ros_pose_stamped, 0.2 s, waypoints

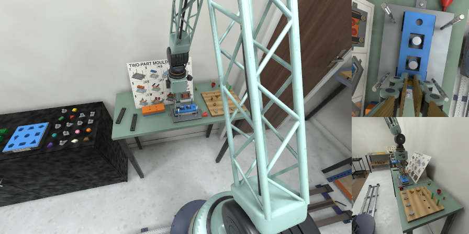R 680 62 72, 0 0 -100, -100 0 0, 10. Camera 55 195 726, 63 -13 -76, -20 -98 0
pose: {position: {x: 0.6804, y: 0.0622, z: 0.0720}, orientation: {x: -0.709, y: 0.706, z: 0.000, w: 0.001}}
gripper: {position: 0.0104}

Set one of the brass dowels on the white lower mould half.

pose: {position: {x: 0.6804, y: 0.0622, z: 0.0630}, orientation: {x: -0.709, y: 0.705, z: 0.000, w: 0.001}}
gripper: {position: 0.0000}
